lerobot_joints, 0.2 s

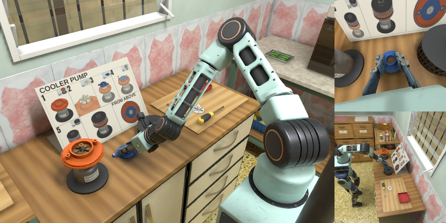R joints 34 66 46 126 22 -49 122, 578 82 882, 70 10 -71, 16 -99 1, 36. Torso joints 445. Base. Camera -81 547 1637, 56 -59 -59, -71 -70 3
{"j1.pos": 34.3, "j2.pos": 65.9, "j3.pos": 45.9, "j4.pos": 125.9, "j5.pos": 22.1, "j6.pos": -49.0, "j7.pos": 122.2, "grip.pos": 26, "t1.pos": 445.5, "forward.pos": 0.0, "left.pos": 0.0, "turn_left.pos": 0.0}

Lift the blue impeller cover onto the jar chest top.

{"j1.pos": 34.2, "j2.pos": 65.9, "j3.pos": 45.8, "j4.pos": 125.7, "j5.pos": 22.5, "j6.pos": -48.5, "j7.pos": 122.0, "grip.pos": 38, "t1.pos": 445.3, "forward.pos": 0.1, "left.pos": 0.1, "turn_left.pos": 0.0}
